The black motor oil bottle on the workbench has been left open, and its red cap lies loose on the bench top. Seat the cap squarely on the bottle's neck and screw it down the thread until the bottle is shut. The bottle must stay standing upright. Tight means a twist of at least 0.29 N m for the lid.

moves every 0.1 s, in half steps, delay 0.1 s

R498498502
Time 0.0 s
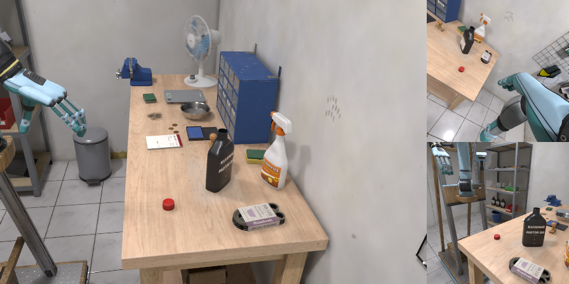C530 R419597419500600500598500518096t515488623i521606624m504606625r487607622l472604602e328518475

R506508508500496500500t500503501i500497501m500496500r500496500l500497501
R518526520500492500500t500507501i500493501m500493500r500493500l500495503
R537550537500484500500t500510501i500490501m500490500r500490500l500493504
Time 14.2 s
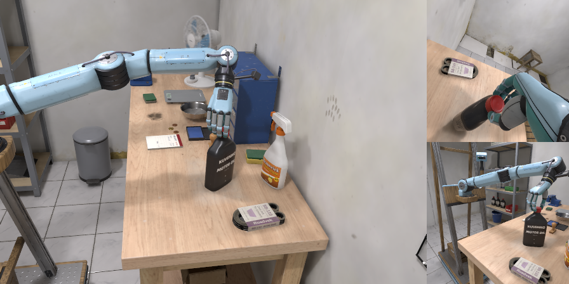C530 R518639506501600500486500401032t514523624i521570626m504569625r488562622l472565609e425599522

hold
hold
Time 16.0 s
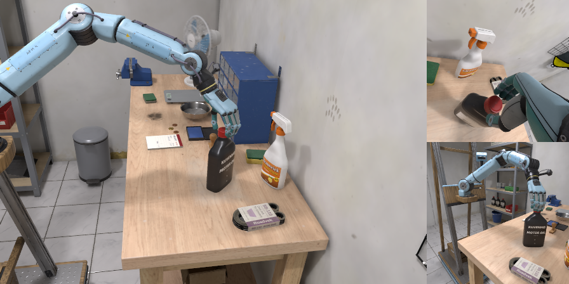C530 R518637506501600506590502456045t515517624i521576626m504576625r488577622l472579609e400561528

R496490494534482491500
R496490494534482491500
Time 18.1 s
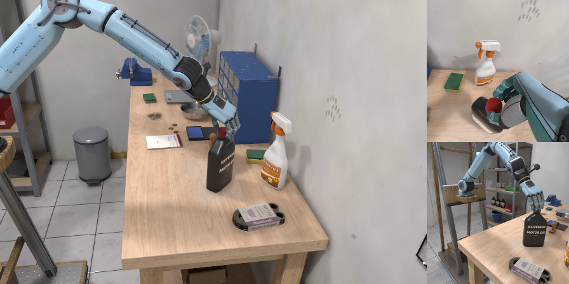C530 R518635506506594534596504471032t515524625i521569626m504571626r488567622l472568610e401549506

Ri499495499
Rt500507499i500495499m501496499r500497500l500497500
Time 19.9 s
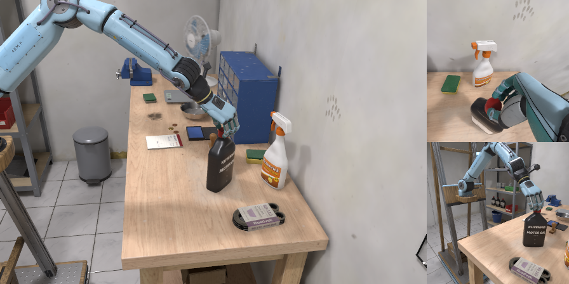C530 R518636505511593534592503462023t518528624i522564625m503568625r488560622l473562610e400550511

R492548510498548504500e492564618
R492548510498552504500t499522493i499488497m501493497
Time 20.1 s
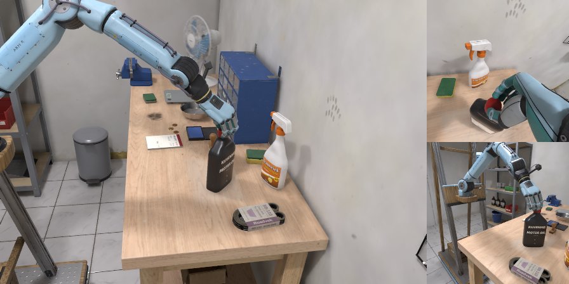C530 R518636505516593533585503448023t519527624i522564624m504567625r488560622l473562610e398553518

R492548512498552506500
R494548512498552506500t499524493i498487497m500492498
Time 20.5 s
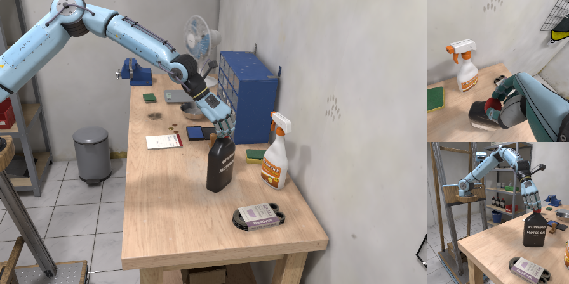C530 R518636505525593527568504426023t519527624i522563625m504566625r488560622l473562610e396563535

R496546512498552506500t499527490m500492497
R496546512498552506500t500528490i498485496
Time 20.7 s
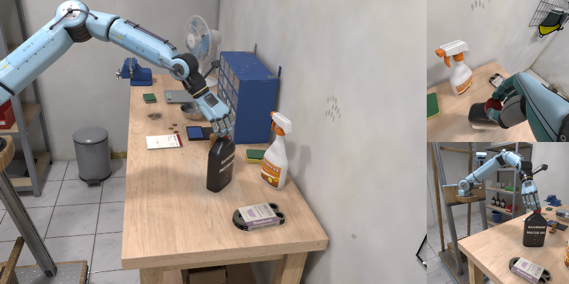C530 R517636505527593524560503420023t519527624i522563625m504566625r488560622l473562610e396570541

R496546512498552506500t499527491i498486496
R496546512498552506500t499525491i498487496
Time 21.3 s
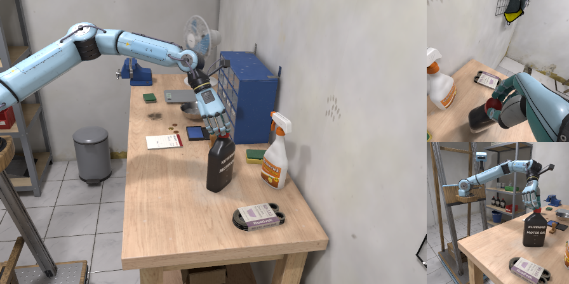C530 R517636505535593511523503403023t517528624i523564625m504568626r488560622l473562610e399587550

R500548508500552506500e542578495
R500548508500554506500t501519494i497489496e546572485
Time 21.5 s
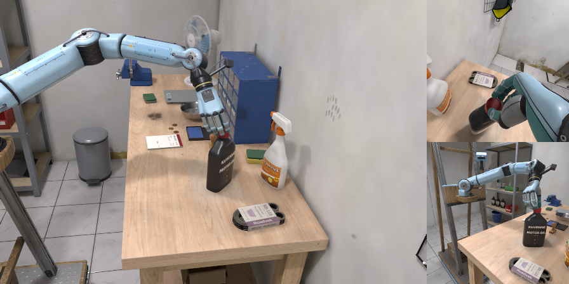C530 R517636506536593505506503400023t515529623i523564625m505569626r488560622l473562610e401591550

R500548508502554506500t502522493i497487496m500490497e550570477
R500548506502554506500t503525491i497485495m500489496
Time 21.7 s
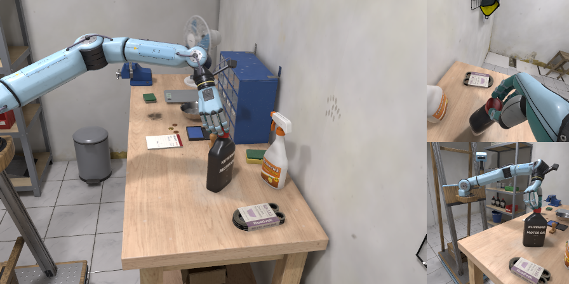C530 R517636506537593502496503400023t515529623i523564625m505570626r488560622l473562610e404595548

R500548506502554506500t504529489i497483494m500487495
R500548504502546506500i497482494
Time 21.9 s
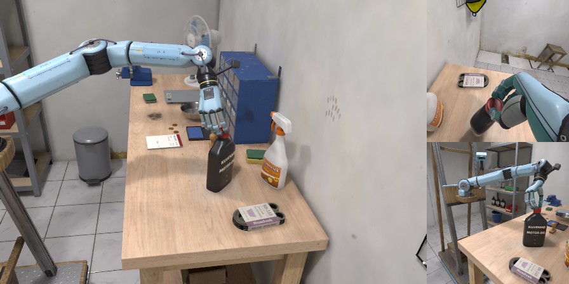C530 R517636506537593497482504402023t514530623i524565625m505571626r488560622l473562610e408598546

R500548504502532506500
Rt505527490
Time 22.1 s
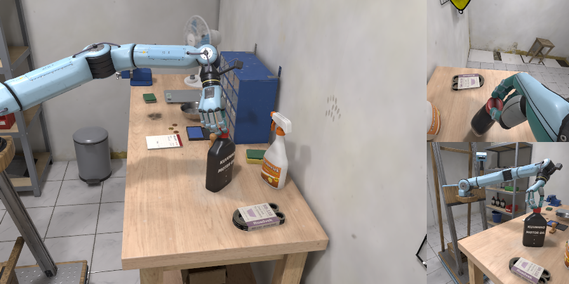C530 R517636506536593493471504404022t513531622i525565625m504571626r488560622l473562610e410599543

Rt505525491i495483494
Rt505522493i495485495m500487496
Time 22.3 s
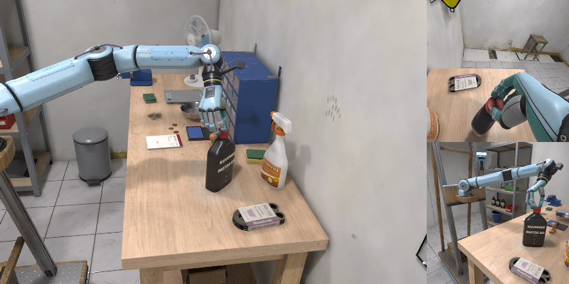C530 R517636506536593492467505406022t512531622i525565626m504571626r488560622l473562610e411599542

R500548500500504506500t505521493
Rt505520494i496486495
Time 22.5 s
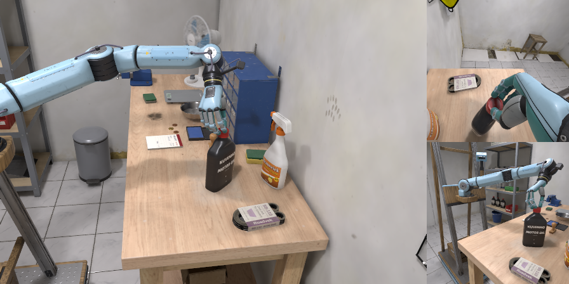C530 R517636506535593492467504406022t512531622i524565626m504571626r488560622l473562610e411600542

R500534500500496506500t505516496i496489497m500490497r500503500l499502500
R500510500500484506500t503498501i497503500m500502499r500512501l499514502
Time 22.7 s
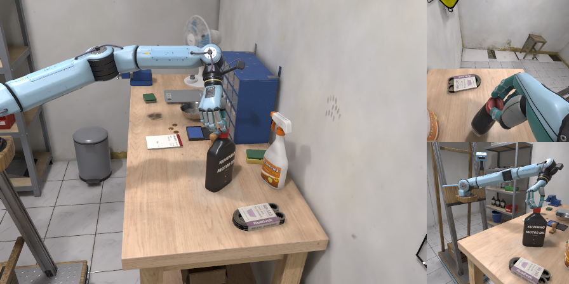C530 R517636506535593492467504406022t512531622i524565625m504571626r488560622l473563610e411599542

R500496500500478506500t503479503i498519501m500510500r500525501l499524500
R500488500t503474502i499524500m500516499r500527500l500526498
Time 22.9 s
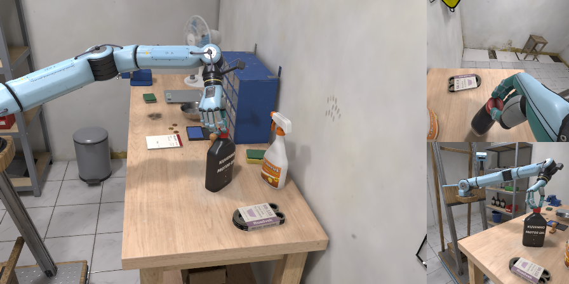C530 R517636506534594494471504404024t513531622i523566625m504573626r488568622l472572611e410598543

R500476500500488502500t502468501i500526500m500518499
R500458496500490500500t500484499i498515498r500509499l501507498
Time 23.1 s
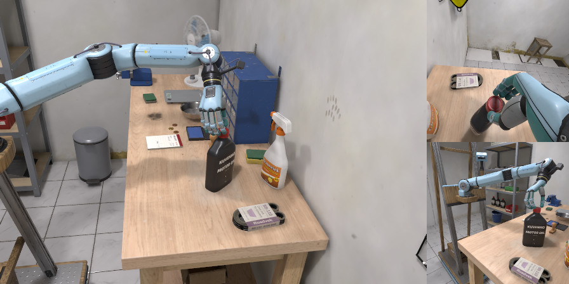C530 R517635506533594495476504403058t515511625i523584626m504584626r488587623l472589609e409597543

R496440496500484500500t500494500i498505500m500505500l501503499
R490426496500476500500t500501500
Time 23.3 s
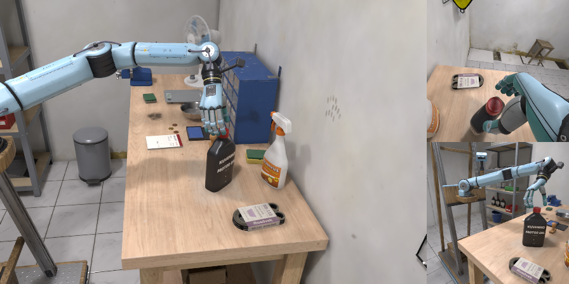C530 R517632506533594496479504402077t515501624i522593625m504592625r488591622l472593608e409595543

R480408494502466500500e452434515
R464396491502458500500t500501500i500499500e436420523
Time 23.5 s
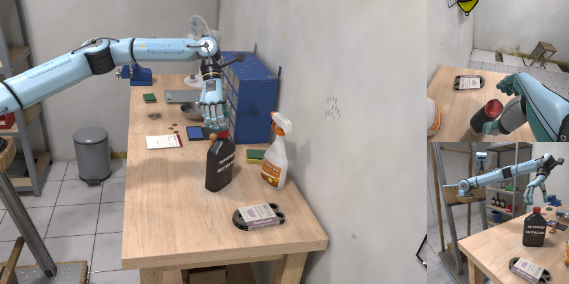C530 R517627506533594499485504401076t515501624i521593626m504592625r488592622l472594608e406590544

R446392489502452498500e418402527
R428398485502450498500e398392526
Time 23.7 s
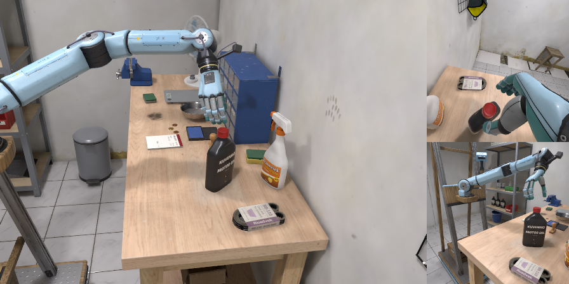C530 R514619506533594503497505400075t515502624i521592626m504592626r488592622l472594608e400583546

R416414485500452498500
R414434482500456500500
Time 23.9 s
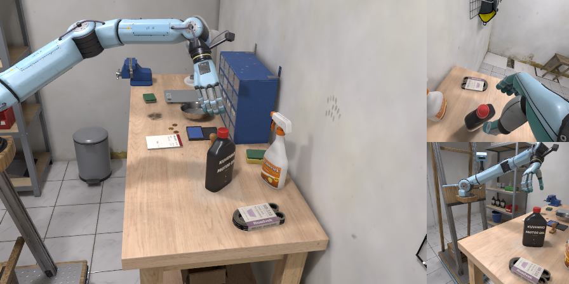C530 R509611505533594509511505401075t515502624i521592626m504592626r488592622l473594608e392574548

R424452485500464500500
R440470487500472500500
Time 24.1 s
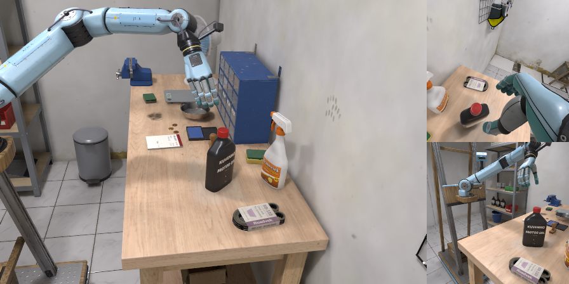C530 R503605504532594513523505403075t515502624i521592626m504592626r488592622l473594608e384567549

R458482491500482500500
hold
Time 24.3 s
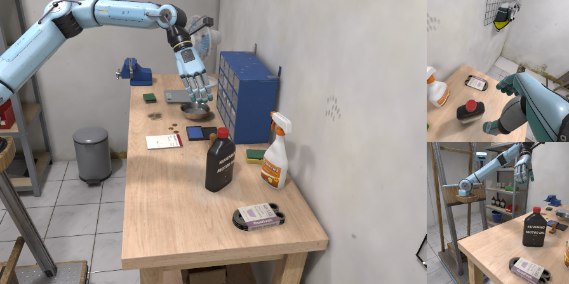C530 R498603503531594515530506405075t515502624i521592626m504592626r488592622l473594608e379562548

hold
hold
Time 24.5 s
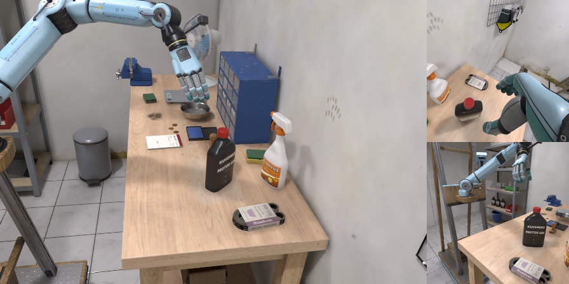C530 R496603503530594516533506406075t515502624i521592626m504592626r488592622l473594608e378561548

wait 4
R498500498
hold
hold
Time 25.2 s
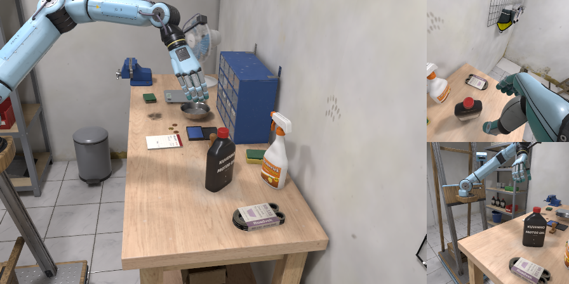C530 R496603503530594516533505406075t515502624i521592626m504592626r488592622l473594608e378561548

R498498498
hold
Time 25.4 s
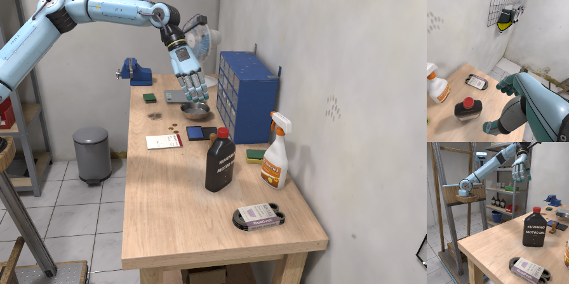C530 R496603503530594516533505406075t515502624i521592626m504592626r488592622l473594608e378561548

hold
hold
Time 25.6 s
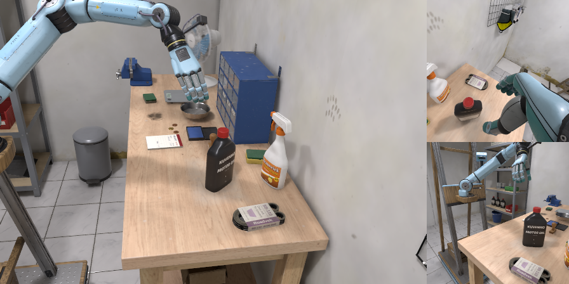C530 R496603502530594516533505406075t515502624i521592626m504592626r488592622l473594608e378561548

hold
hold
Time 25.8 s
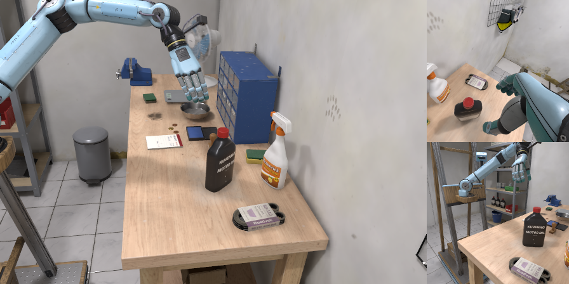C530 R496603502530594516533505406075t515502624i521592626m504592626r488592622l473594608e378561548

hold
hold
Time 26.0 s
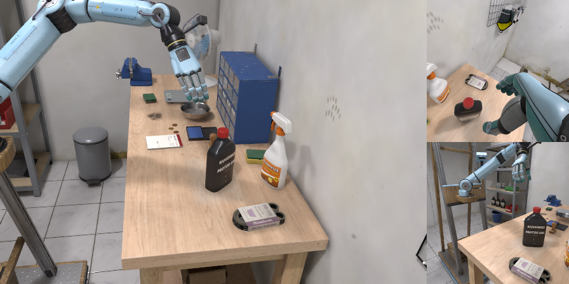C530 R496603502530594516533505406075t515502624i521592626m504592626r488592622l473594608e378561548

done
